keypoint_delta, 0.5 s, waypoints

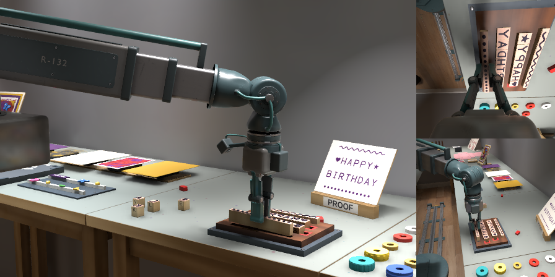R 100 323 1151, -3 100 2, 61 0 79, 11. Base. Camera 381, 0 15 99, 100 0 0

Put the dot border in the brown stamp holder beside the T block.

R501510500505501502499501495 B500500500
